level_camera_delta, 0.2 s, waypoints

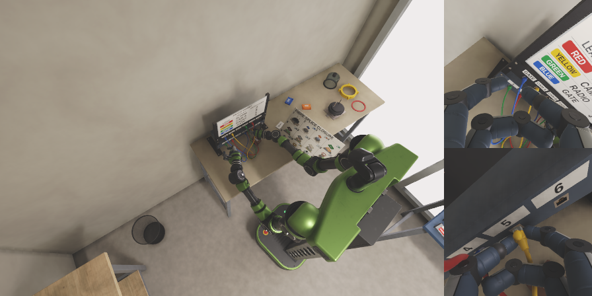R 159 1638 960, -44 67 60, 89 41 20, 0, tips 0 -8 144, 12 14 144, -12 -22 97. L -27 1401 678, -40 55 74, 51 -53 67, 0, tips 0 13 146, 12 -21 146, -12 22 97. Base. Camera 2552, -4 89 45, 100 5 0

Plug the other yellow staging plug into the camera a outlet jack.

R497499503500500499500t500510496i500479491m500500499 L500500500t500500500i500499500m500500500 B500500500
